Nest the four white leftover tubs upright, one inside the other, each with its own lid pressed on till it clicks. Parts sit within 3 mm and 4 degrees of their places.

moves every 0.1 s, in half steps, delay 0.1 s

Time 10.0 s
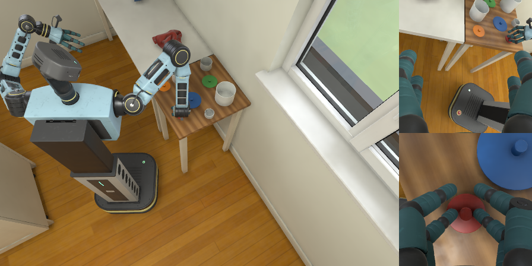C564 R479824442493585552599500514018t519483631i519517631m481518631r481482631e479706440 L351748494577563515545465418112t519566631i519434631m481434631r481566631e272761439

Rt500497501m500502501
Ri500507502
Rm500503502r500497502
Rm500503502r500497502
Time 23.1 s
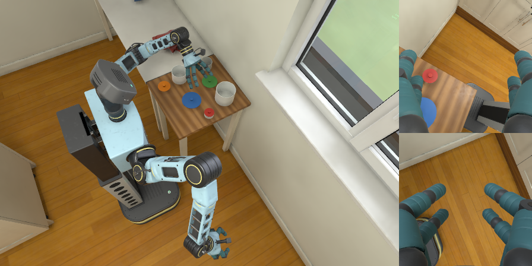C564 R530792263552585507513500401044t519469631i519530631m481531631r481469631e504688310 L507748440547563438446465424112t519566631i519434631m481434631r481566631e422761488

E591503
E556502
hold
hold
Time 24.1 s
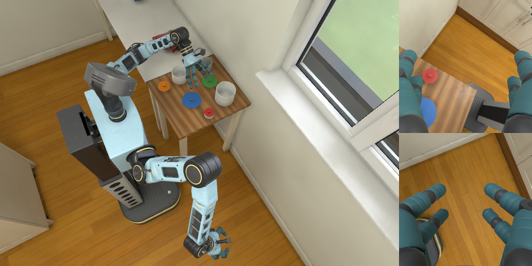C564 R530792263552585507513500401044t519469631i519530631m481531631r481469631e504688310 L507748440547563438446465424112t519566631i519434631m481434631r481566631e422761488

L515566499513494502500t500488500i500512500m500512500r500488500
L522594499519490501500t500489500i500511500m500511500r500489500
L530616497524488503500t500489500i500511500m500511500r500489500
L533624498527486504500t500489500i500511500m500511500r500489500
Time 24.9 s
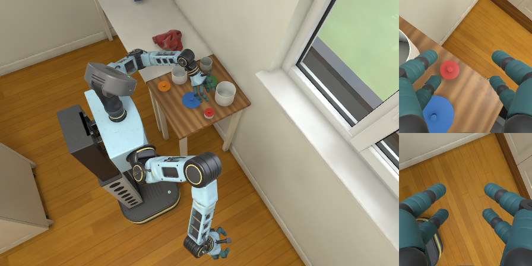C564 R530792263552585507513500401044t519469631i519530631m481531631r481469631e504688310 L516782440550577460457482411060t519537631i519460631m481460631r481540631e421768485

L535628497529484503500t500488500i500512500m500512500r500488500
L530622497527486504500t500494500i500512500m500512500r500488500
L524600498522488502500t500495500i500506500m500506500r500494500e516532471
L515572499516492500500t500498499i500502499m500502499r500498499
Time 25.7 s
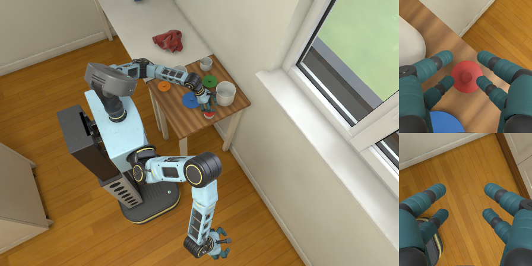C564 R530792263552585507513500401044t519469631i519530631m481531631r481469631e504688310 L524810440551584482468500405028t519522631i519477631m481477631r481523631e426776478

hold
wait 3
L496496500
hold
hold
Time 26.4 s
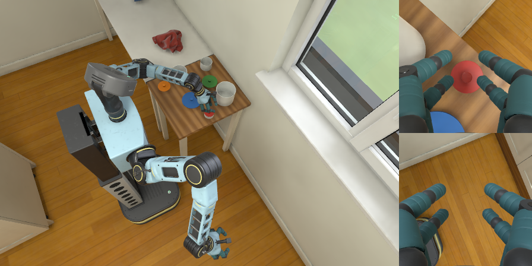C564 R530792263552585507513500401044t519469631i519530631m481531631r481469631e504688310 L524810440551584483468500405030t519523631i519476631m481476631r481524631e426776478

hold
L501510497
L503522496
L503532496
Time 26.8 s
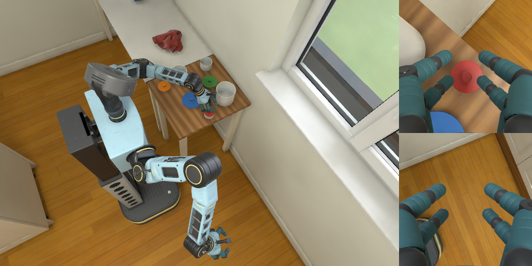C564 R530792263552585507513500401044t519469631i519530631m481531631r481469631e504688310 L524811440551584483468500405030t519523631i519476631m481476631r481524631e426776478

L501536497
L497530499
L497522499
hold
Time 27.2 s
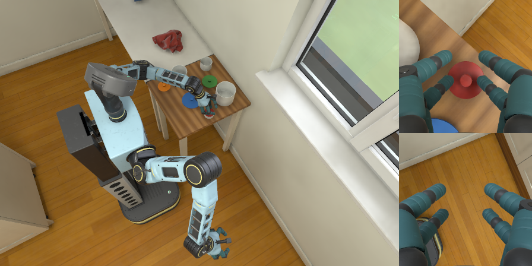C564 R530792263552585507513500401044t519469631i519530631m481531631r481469631e504688310 L525816439551584483468500405030t519523631i519476631m481476631r481524631e425777477

L498506501
hold
hold
hold
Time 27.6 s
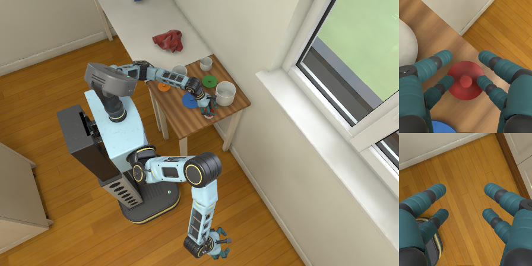C564 R530792263552585507513500401044t519469631i519530631m481531631r481469631e504688310 L525818439551584483468500405030t519523631i519476631m481476631r481524631e425778476

Lt500495500i500506500m500506500r500494500
hold
L497500499t500495500
Lt500495499i500508498m500508498r500492498
Lt500491497i500514495m500514495r500486495
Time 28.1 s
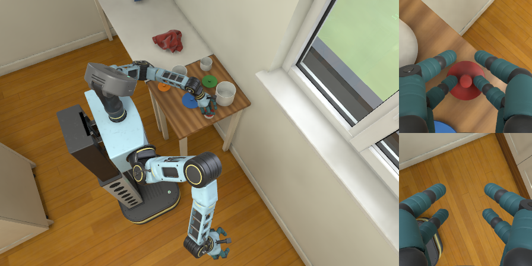C564 R530792263552585507513500401044t519469631i519530631m481531631r481469631e504688310 L525818439551584483468500405019t519518631i519482631m481482631r481518631e425778476

L498502501t500501500i500499500m500501500r500499500
L498504501t500503501i500496501m500497501r500502501
Lr500503501
L498506501i500497501m500497501
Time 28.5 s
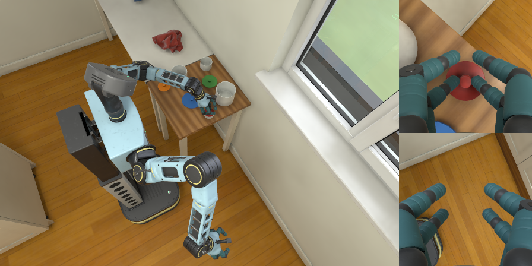C564 R530792263552585507513500401044t519469631i519530631m481531631r481469631e504688310 L525818439552584483468500405015t519516631i519485630m481484631r481516631e425778476

hold
Lr500503501
Lm500497501
hold
Lm500512495r500488495
hold
hold
Lm500510497r500490497
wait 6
L497486504500498500500
L497466511500496500500
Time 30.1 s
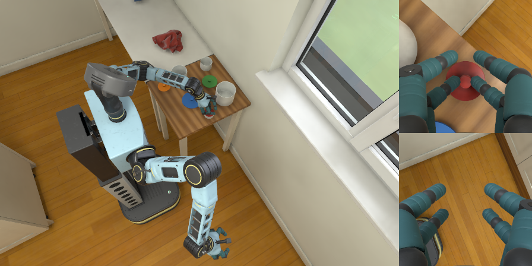C564 R530792263552585507513500401044t519469631i519530631m481531631r481469631e504688310 L525818439551584483468500405017t519517631i519483631m481486630r481514630e425778476

L495432532500490500500
L491410559500484500500
L489412590500476500500
L488430613500470500500
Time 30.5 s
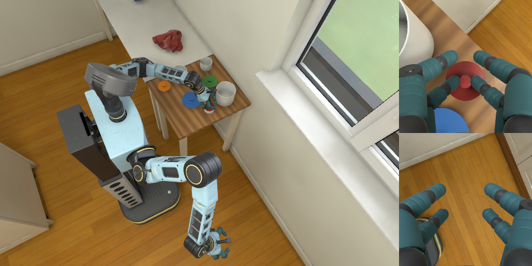C564 R530792263552585507513500401044t519469631i519530631m481531631r481469631e504688310 L524807445552584486474500404017t519517631i519483631m481486630r481514630e425775479

L487458632500464500500
L487478641500462500500e465482523
L485492645500460500500
L485498645500460500500
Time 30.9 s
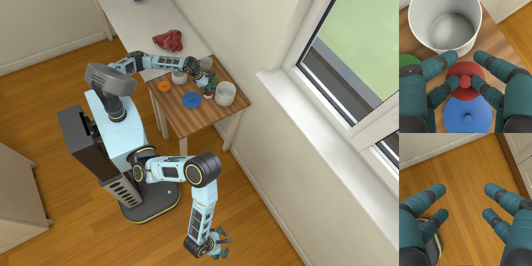C564 R530792263552585507513500401044t519469631i519530631m481531631r481469631e504688310 L523800467554584496493500400017t519517631i519483631m481486630r481514630e420770484

L485500645502460499500
L485500645502460499500
L485498645502460499500
L482498644502460499500
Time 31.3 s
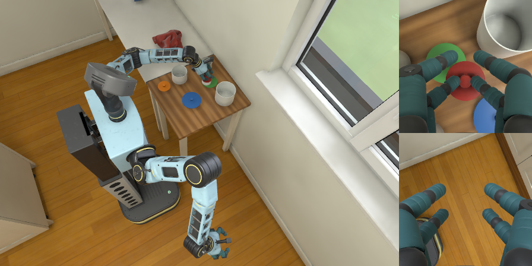C564 R530792263552585507513500401044t519469631i519530631m481531631r481469631e504688310 L521800492554584509516500401017t519517631i519483631m481486630r481514630e416767487

L483498641502460499500
L484498636502462499500
L487498611500468500500
L489498581500476500500
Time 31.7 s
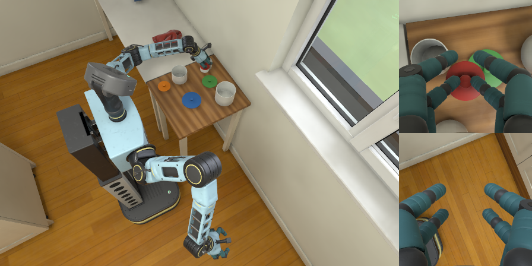C564 R530792263552585507513500401044t519469631i519530631m481531631r481469631e504688310 L518800515551584520537499407017t519517631i519483631m481486630r481514630e415764488

L492498545503486501500
L497498520
hold
hold
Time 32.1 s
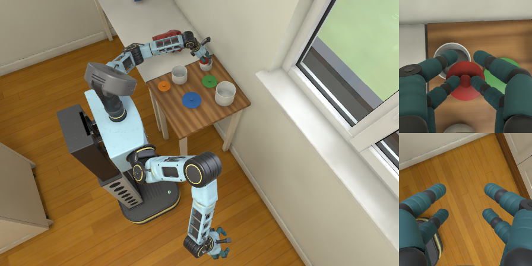C564 R530792263552585507513500401044t519469631i519530631m481531631r481469631e504688310 L517800523548584524545500411017t519517631i519483631m481486630r481514630e417763489

hold
hold
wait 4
L502492508
L508486519
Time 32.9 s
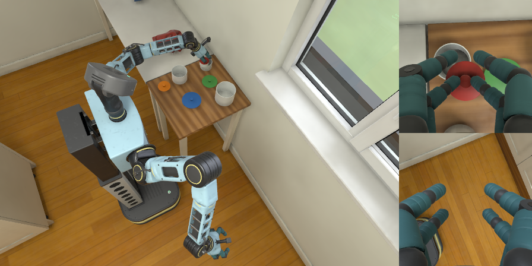C564 R530792263552585507513500401044t519469631i519530631m481531631r481469631e504688310 L517800523548584525545501411017t519517631i519483631m481486630r481514630e417763489

L515486537
L520492550
L518504547
L512516535
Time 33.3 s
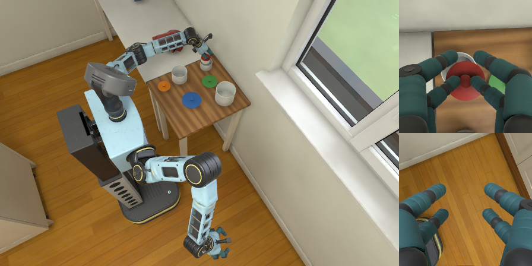C564 R530792263552585507513500401044t519469631i519530631m481531631r481469631e504688310 L520799530548584524545500411017t519517631i519483631m481486630r481514630e422761488

L505538518
L499558507
L498570501
L497572499
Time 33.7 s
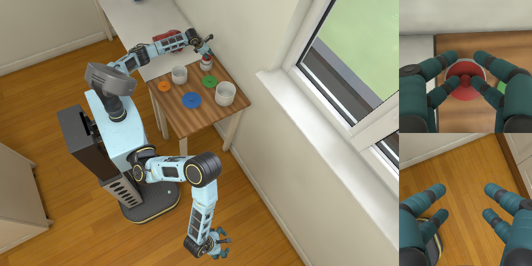C564 R529792263552585507513500401044t519469631i519530631m481531631r481469631e504688310 L522806533548584525545500411017t519517631i519483631m481486630r481514630e426761486

L497558499
L497542499
L497522499
L497510499
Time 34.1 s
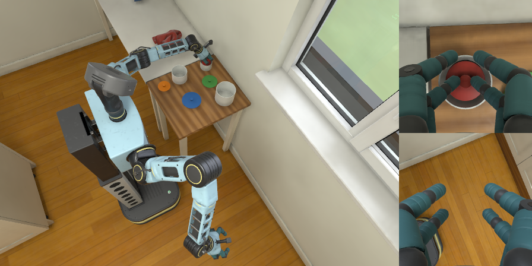C564 R530792263552585507513500401044t519469631i519530631m481531631r481469631e504688310 L522815533548584525545500411017t519517631i519483631m481486630r481514630e427765485

hold
hold
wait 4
L497502499
L497504499
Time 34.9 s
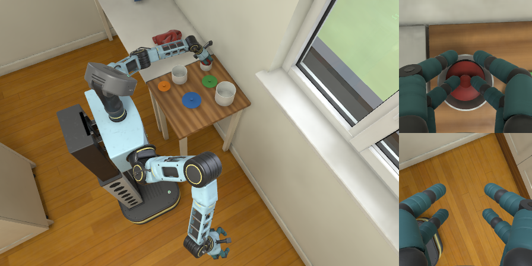C564 R530792263552585507513500401044t519469631i519530631m481531631r481469631e504688310 L522816533548584525545501411017t519517631i519483631m481486630r481514630e427765484

L499508498
L499508498
hold
L497498499
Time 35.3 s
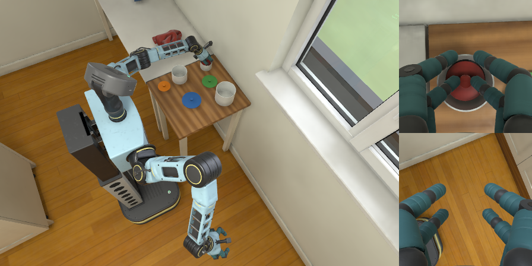C564 R529792263552585507513500401044t519469631i519530631m481531631r481469631e504688310 L522817533548584525545501411017t519517631i519483631m481486630r481514630e427765484

hold
hold
hold
hold
